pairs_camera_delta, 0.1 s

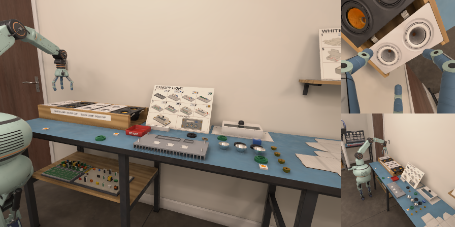R -835 -196 1380, -3 97 22, -99 -1 -11, 107, tips 0 -62 147, 53 31 146, -53 31 147. Base. Camera 1150, 3 -97 -22

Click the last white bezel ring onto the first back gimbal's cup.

position x=-7 y=-21 z=-27 rotation rx=-0.4 ry=+0.0 rz=+0.0 grip=+2 thumb thumb_x=+0 thumb_y=-1 thumb_z=+0 index index_x=+1 index_y=+1 index_z=+0 middle middle_x=-1 middle_y=+1 middle_z=+0
